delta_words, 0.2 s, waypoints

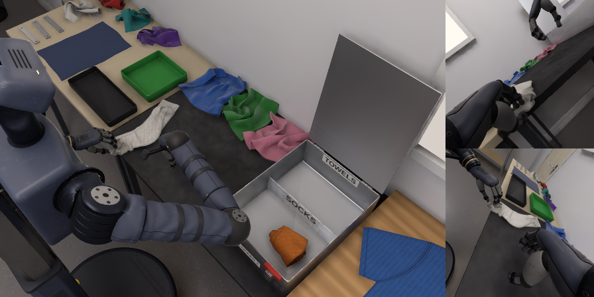R -197 1148 848, 0 100 0, -40 0 92, 50, tips 15 14 124, 21 80 125, 4 79 125, -13 80 121, -28 82 109. L -443 1251 972, 51 83 24, -75 56 -35, 18, tips 15 -33 124, 21 -66 125, 4 -65 126, -13 -60 121, -28 -61 109. Base. Camera 2062, -1 79 61, 100 1 0

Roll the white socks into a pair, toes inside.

R right 0 open 1t500499500m500500500r500500500l500499500 L right 1 away 1 tipnear 2 tipleft 3 close 13t501488497i500507499m500505499r500500501l500500500 B500500500
